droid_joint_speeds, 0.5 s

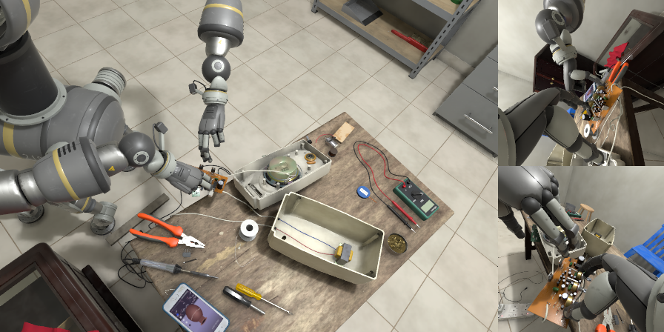R joints 26 42 -23 122 10 -57 60, 567 -200 116, 6 27 -96, 98 -21 0, 59, tips 12 5 105, 21 77 105, 6 76 105, -8 36 48, -18 34 43. L joints 113 20 -121 97 -13 -5 59, 601 -116 153, 32 -33 -89, 20 94 -28, 79, tips 13 8 104, 20 -83 105, 5 -84 105, -8 -34 56, -18 -33 50. Torso joints 100. Camera 669 -588 853, 4 53 -85, 98 13 12

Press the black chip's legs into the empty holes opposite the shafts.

[0.00, 0.03, 0.03, 0.07, 0.03, -0.06, 0.00, 0.45, 0.000, 0.000, 0.000, 0.000, 0.000, 0.000, 0.000, 0.000, 0.000, 0.000, 0.000, 0.000, 0.000, 0.000, 0.000, -0.13, 0.12, 0.10, 0.06, -0.44, 0.02, -0.42, 0.39, 0.000, -0.025, 0.001, 0.000, 0.024, 0.000, 0.000, 0.023, 0.000, 0.000, 0.000, 0.000, 0.000, 0.000, 0.000, 0.000]
